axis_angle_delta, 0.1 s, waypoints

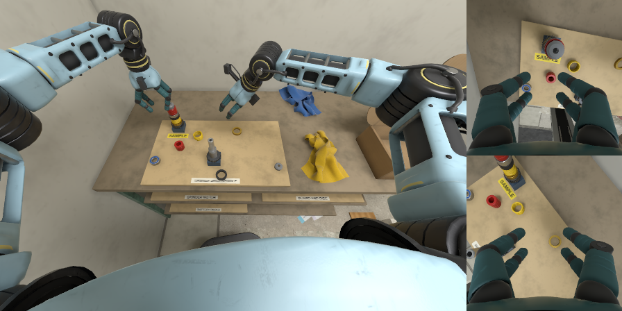R 577 -72 189, 33 35 -88, 71 -71 -2, 56, tips 19 -36 131, 19 36 131, -19 36 131, -19 -36 131. L 608 188 207, 0 0 -100, 0 -100 0, 40, tips 19 28 131, 19 -28 131, -19 -28 131, -19 28 131. Base. Camera 123 -10 586, 52 -8 -85, -15 -99 0

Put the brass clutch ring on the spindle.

right position: 2.4 -2.1 -8.0; rotation: 0.65 -0.53 0.54 25.4; gripper: 5.5; thumb: 0.0 0.1 0.0; index: 0.0 0.0 0.0; middle: 0.0 0.0 0.0; ring: 0.0 0.0 0.0
left position: 0.0 0.0 0.0; thumb: 0.0 -0.1 -0.1; index: 0.0 0.0 0.0; middle: 0.0 0.0 0.0; ring: 0.0 0.0 0.0
base: 0.0 0.0 0.0
